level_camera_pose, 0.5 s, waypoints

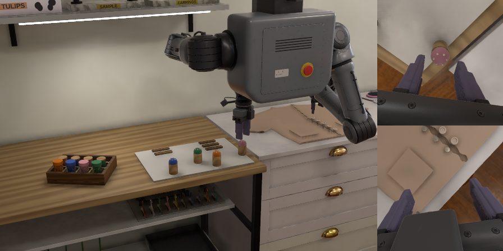R 604 663 1952, 15 88 45, 95 0 -30, 94. L 215 711 1805, 0 100 0, 60 0 80, 50. Camera 812, -1 35 94, 100 2 0
R651666738515588545595500470094 L554678701500600500560500580050

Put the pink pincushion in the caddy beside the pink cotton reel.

L553688701
